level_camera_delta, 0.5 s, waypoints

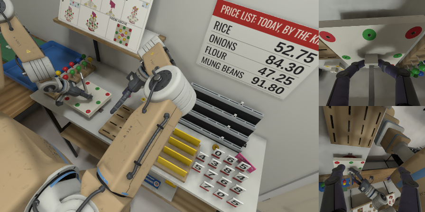R -97 554 461, -57 80 -17, -16 -31 -94, 126, tips 0 -74 146, 0 74 147. L -284 677 591, 32 80 51, -86 1 52, 23, tips 0 19 145, 0 -20 146. Base. Camera 1617, 9 77 63, 99 -12 0

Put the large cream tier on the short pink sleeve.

R500500500500500500500 L500500501500500500510t500506500i500494500 B500500500
